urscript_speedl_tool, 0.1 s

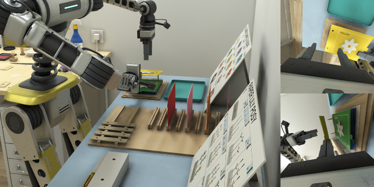R -12 500 1496, 23 17 96, -4 99 -17, 0. L 28 455 1638, 0 100 0, -21 0 -98, 70. Base. Camera 585, -1 36 93, 100 1 0

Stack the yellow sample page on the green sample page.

speedl(in_tool([0.002, 0.008, 0.003, 0.00, 0.00, 0.00]), a=5) # right
rq_move(255) # right
speedl(in_tool([-0.006, -0.006, 0.008, -0.03, -0.01, 0.05]), a=5) # left
rq_move(92) # left
set_base([0.000, 0.000, 0.00])
